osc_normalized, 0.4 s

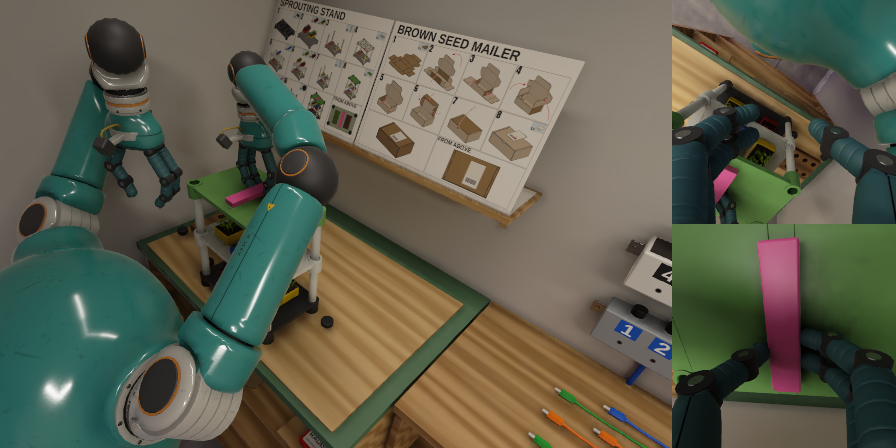R 435 76 327, 0 -12 -99, 0 99 -12, 24, tips 0 -20 145, 12 21 146, -12 21 146. L 199 82 393, 0 2 -100, -51 86 1, 43, tips 0 31 145, 12 -29 147, -12 -30 147. Base. Camera -32 -547 768, 63 54 -57, 69 -72 8

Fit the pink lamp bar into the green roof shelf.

[0.000, 0.001, 0.005, 0.000, 0.000, 0.000, 0.47, 0.000, -0.064, 0.009, 0.000, 0.058, 0.006, 0.000, 0.053, 0.007, 0.000, 0.000, 0.000, 0.000, 0.000, 0.000, 0.32, 0.000, 0.000, 0.000, 0.000, 0.000, 0.000, 0.000, 0.000, 0.000, 0.000, 0.000, 0.000]
